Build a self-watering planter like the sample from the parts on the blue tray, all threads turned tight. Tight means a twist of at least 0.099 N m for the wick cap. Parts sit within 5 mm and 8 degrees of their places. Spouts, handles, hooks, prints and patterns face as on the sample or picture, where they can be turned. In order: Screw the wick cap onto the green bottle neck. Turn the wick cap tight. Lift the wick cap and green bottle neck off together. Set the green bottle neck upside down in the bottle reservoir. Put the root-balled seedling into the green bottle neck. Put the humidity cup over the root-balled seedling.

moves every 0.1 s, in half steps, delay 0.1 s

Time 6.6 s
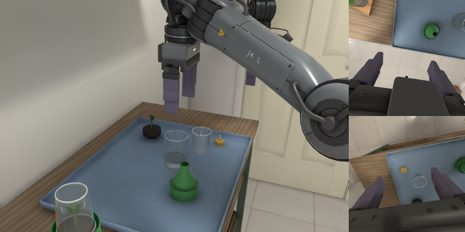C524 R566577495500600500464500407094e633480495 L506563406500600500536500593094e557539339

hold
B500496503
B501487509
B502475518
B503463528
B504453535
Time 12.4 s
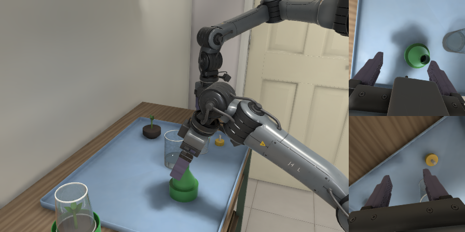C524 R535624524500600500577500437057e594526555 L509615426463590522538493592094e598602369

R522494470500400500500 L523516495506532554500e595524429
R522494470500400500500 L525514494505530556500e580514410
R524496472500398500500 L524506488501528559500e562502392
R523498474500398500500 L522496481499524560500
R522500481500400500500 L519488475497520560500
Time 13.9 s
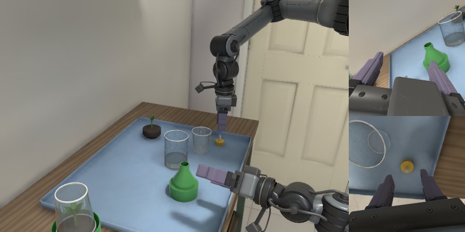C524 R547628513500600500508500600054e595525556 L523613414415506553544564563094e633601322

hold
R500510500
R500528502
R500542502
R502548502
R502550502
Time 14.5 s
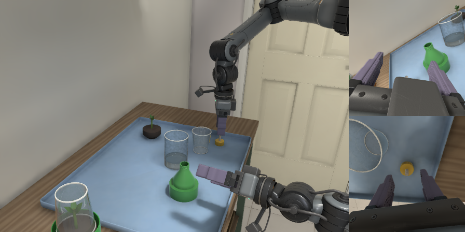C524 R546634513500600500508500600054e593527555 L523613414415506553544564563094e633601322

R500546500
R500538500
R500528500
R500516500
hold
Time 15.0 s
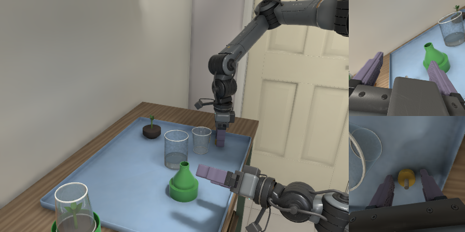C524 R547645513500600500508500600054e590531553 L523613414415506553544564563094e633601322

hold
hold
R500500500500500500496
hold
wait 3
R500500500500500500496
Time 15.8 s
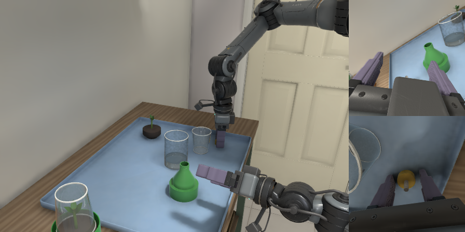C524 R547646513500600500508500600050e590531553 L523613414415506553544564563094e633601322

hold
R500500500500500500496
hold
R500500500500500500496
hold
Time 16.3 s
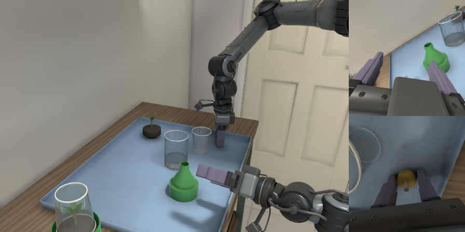C524 R547646513500600500508500600042e590531553 L523613414415506553544564563094e633601322

R500500500500500500496
hold
R500500500500500500496
hold
R500500500500500500496
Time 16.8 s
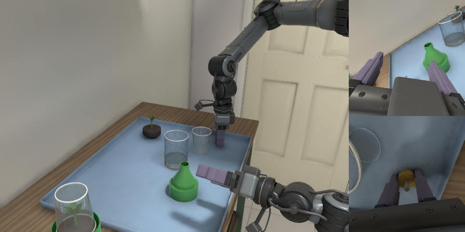C524 R547646513500600500508500600033e590531553 L523613414415506553544564563094e633601322

R500490500
R500474500
R498450490500488500500
R494428473500466500500
R489416449500440500506e480466492
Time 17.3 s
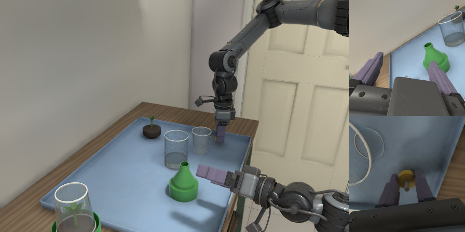C524 R547640512500600500504500600033e591529554 L523613414415506553544564563094e633601322

R483416426500418500500e457462481
R480420410502404500500e437464465
R478424404502400500500e428464455
R474430401500398498500e424458445
R466438397500398498500
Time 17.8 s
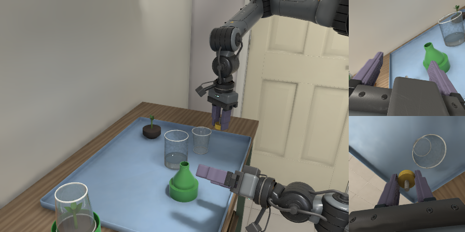C524 R542617492499600500433499574033e579519547 L523613414415506553544564563094e633602322

R455452393500400500500e418448418
R447468391500400500500e419448404
R439482395500398500500e425466396
R432500397500398500500e433484394
R428514399498398500500e442494390
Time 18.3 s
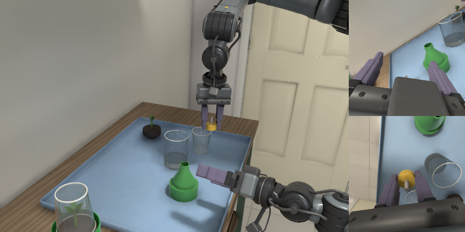C524 R529605463500600501401500486033e557507523 L523612414415506553544564563094e633601322

R427522404498398500500e452498388
R437526420500410500500
R457530444500430500500
R477524470498456500500
R490510490498482502500
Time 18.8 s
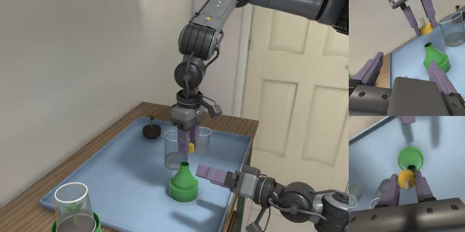C524 R512612439501600500446501416033e545507495 L522613414415506553544564563094e633601322

R498502500500496502500
hold
hold
R500510502
R500522502
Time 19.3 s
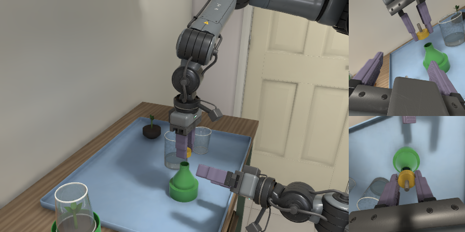C524 R511613438500600500454500411033e545508494 L523613414415506553544564563094e633601322

R500530502
R498530500
R500530500
R500528500
R500520500
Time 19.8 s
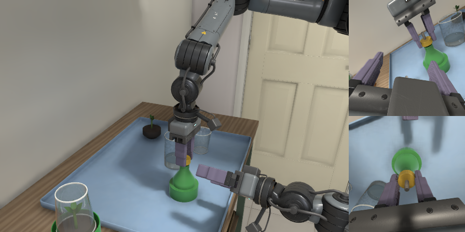C524 R511620438500600500454500411033e544512493 L523613414415506553544564563094e633601322

R500512500500508500500
R500510502500548500500
R500510502500590500500
R500510502500610500500
R500510502500614500500
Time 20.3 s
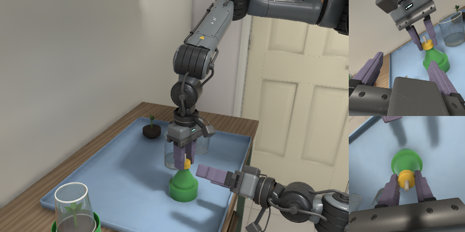C524 R510622438500600500426500432033e544517493 L523613414415506553544564563094e633601322

R500510502500614500500
R500510502500614500500
R500510502500614500500
R500510502500614500500e501516504
R500510502500614500500e500510502
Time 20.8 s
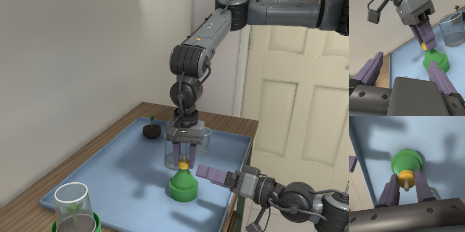C524 R510622438500600500405500532033e544525497 L523613414415506553544564563094e633601322

R500510502500614500500e498502498
R500510502500616500500e500508502
R500510502500614500500e503504503
R500510502500614500500e500502500
R500510502500614500500e500502500
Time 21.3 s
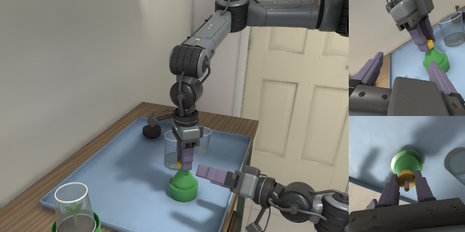C524 R510623438500600500483500599033e544525497 L523613414415506553544564563094e633601322

R501510504500614500500e501510504
R501510504500614500500e498506500
R500510502500616500500e498508498
R502510502500616500500e500504500
R502510502500614500500e500512502
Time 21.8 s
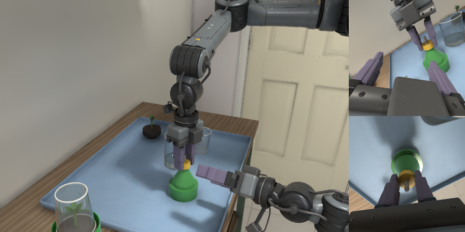C524 R510623438500600500578500562033e544525497 L523613414415506553544564563094e633601322

R502510502500614500500e501526504
R502510502500614500500e500506500
R502510502500614500500e499490496
R502510502500614500500e500496498
R502510502500614500500e502502502
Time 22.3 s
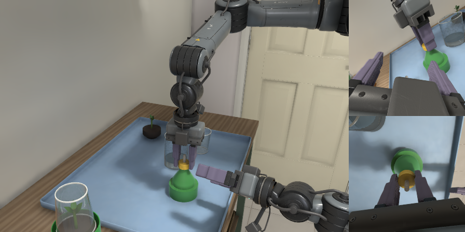C524 R510623438500600500592500461033e544526497 L522612414415506553544564563094e633601322

R502508502500614500500e500514502
R502508502500614500500e504524507
R502506502500614500500e504530507
R500506502500606500500
R500506502500566500500
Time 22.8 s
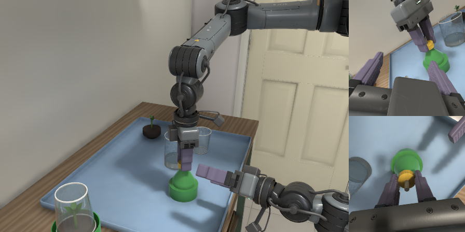C524 R510623438500600500510500401033e544529498 L523612414415506553544564563094e633601322

R500506502500526500500
hold
hold
R502506502500500500513
hold
hold
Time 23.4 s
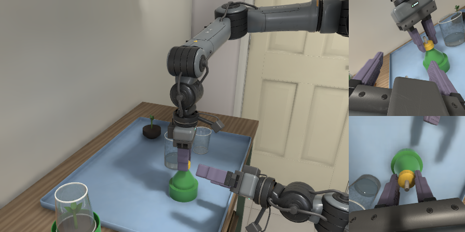C524 R510623438500600500480500402033e545532498 L523613414415506553544564563094e633601322

hold
R498498500500492500500
R498496500500452500500
R500494498500408500500e497468495
R502496498500388500500e493448487
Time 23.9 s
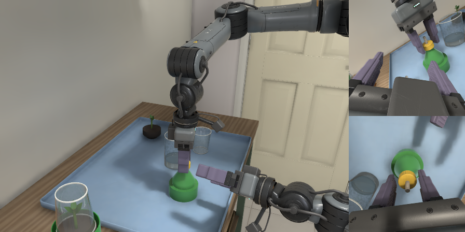C524 R511624439500600500496500400046e545531498 L523613414415506553544564563094e633601322

R500498500500384500500e495450487 Le503500503
R500500502500384500500
R500500502500386500500
R500502502500386500500
R500498500500384500500
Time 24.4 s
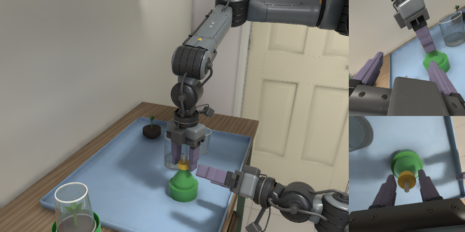C524 R511623439500600500586500449046e544520495 L523613414415506553544564563094e633601322

R500498500500384500500
R500500500500386500500e500466482
R500500500500386500500
R500500500500384500500
R500500500500384500500e500484492
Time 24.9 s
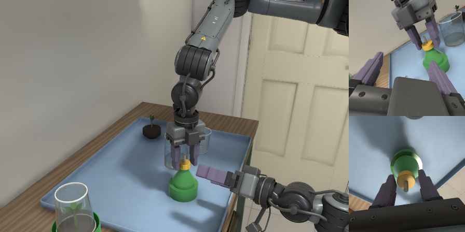C524 R511623439500600500584500554046e544512491 L523613414415506553544564563094e633602322

R500500500500386500500e500496498
R498500500500386500500e499506506
R498500500500386500500e499508506
R500500500500386500500
R500502500500384500500e500500500
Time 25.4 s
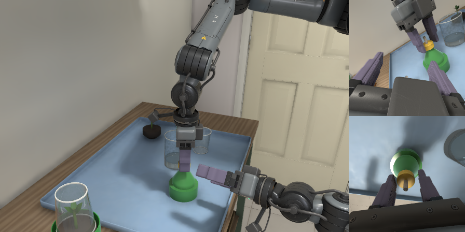C524 R510623439500600500491500600046e544511491 L523613414415506553544564563094e633601322

R500500498500384500500e500502502
R500500502500386500500e500498502
R500500500500384500500e500500500
R498500500500384500500e500502502
R500500498500384500500e500502500
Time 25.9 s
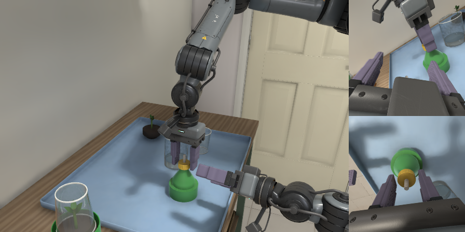C524 R511623439500600500407500537046e544511490 L523613414415506553544564563094e633601322

R500500498500384500500e500498500
R500500498500386500500
R500500500500386500500
R500500500500384500500
R502500500500392500500
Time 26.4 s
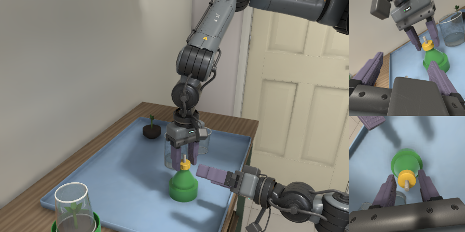C524 R510623438500600500425500434046e544508488 L523613414415506553544564563094e633601322

R502500500500434500500
R500500500500478500500
hold
R498500500500500500500
R500500500
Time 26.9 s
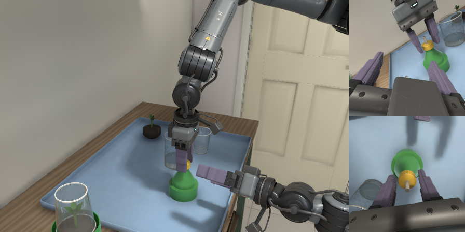C524 R511623438500600500467500406046e544504485 L523613414415506553544564563094e633601322

R500500500500500500495
hold
hold
hold
hold
R500500500500500500495
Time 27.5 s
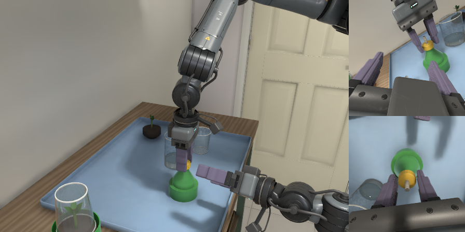C524 R510623438500600500467500405041e544504485 L523613414415506553544564563094e633601322

hold
R500500500500500500495
hold
R500500500500500500495
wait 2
R500500500500508500500
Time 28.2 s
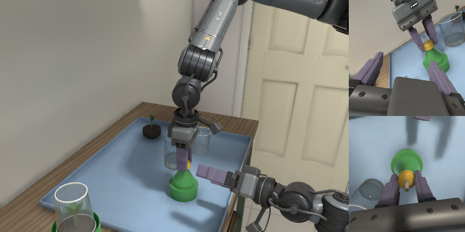C524 R510623438500600500467500405033e544504485 L523613414415506553544564563094e633601322

R500502500500546500500
R500506500500586500500
R500506502500604500500
R500506502500608500500
R500506502500608500500
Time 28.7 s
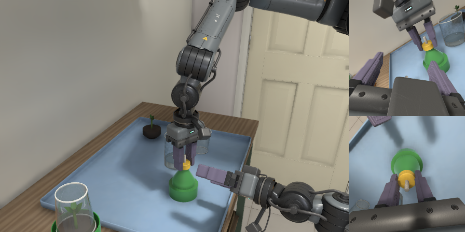C524 R510623438500600500417500444033e544509488 L523613414415506553544564563094e633601322

R500506502498608500500
R500506502498608500500
R502506502500608500500
R502506502500610500500
R502506502500610500500
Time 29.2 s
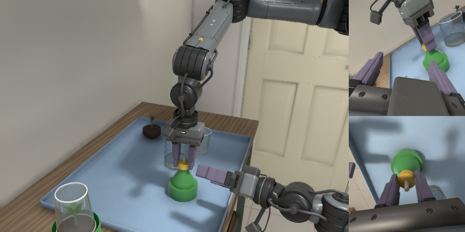C524 R510623439500600500409500542033e543517494 L522613414415506553544564563094e633601322

R502506502500608500500e500526510
R502506502500608500500
R502506502500608500500
R504506501500608500500e502526508
R504506501500608500500e500506502
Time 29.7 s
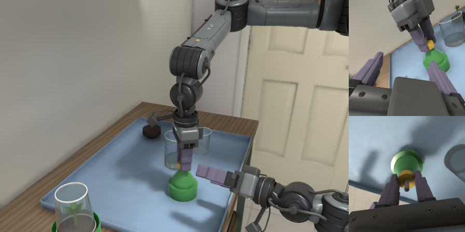C524 R510623439500600500489500599033e544525497 L522613414415506553544564563094e633601322

R504506499500608500500
R504506499500608500500
R504506499500610500500e500510500
R504506499500608498500e500500498
R504506499500608498500e500500498
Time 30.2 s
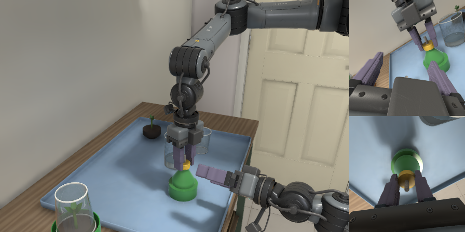C524 R510623439500600500579500561033e544528498 L522613414415506553544564563094e633601322

R504506499500608500500e500502498
R503506497500608500500e499500496
R503506497500608500500e499504496
R503506497500608498500e500508498
R503508497500608498500e502506502
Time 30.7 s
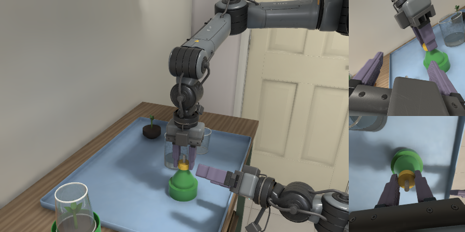C524 R510624439500600500593501464033e544528497 L522613414415506553544564563094e633601322

R503508497500608500500e499502496
R503510497500608500500e499504496
R503510497500608500500e502516502
R503512497498608500500e503530505
R503512497498600500500e503528503
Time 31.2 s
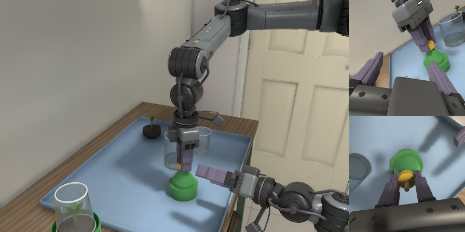C524 R510624439500600500517501402033e544529498 L522613414415506553544564563094e633601322

R503512495500562500500
R503512495500522498500
hold
hold
R503506497498500500513
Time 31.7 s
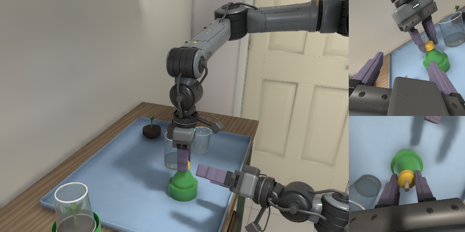C524 R510624439500600501479501402033e545532498 L522613414415506553544564563094e633601322

R503502497
R503500495
R502500498500492500500
R500500500500456500500
R500500500500418500500
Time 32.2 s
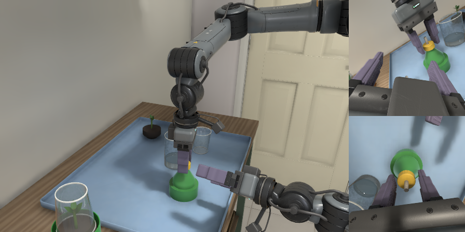C524 R511624438500600500486500401046e545532498 L523613414415506553544564563094e633601322

R500500498500402500500e496468493
R500500500500398500500e491450486
R500498500500398500500
R500498502500398500500
R500500502500398500500
